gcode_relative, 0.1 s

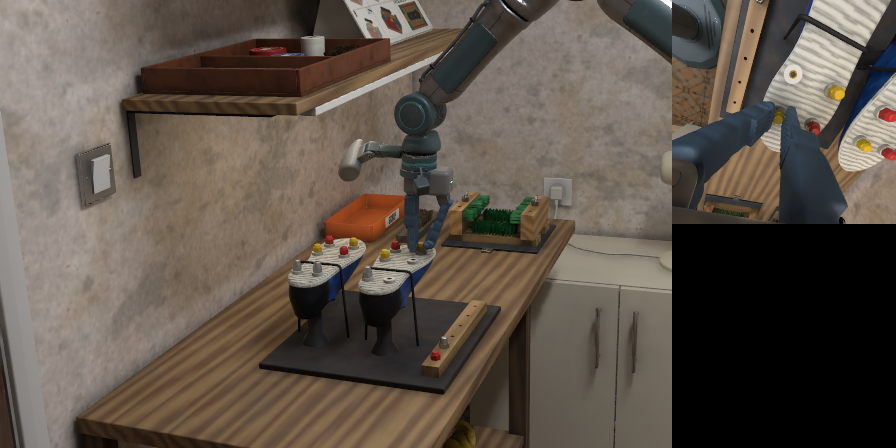R 618 -199 988, 5 0 -100, 99 -16 5, 13. Camera 476 1542 1557, 16 -94 -29, -99 -15 -5

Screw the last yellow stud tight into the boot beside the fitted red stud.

G91 G1 X-1.6 Y-1.1 Z-0.1 A-0.1 B0.0 C-12.9 S8.6
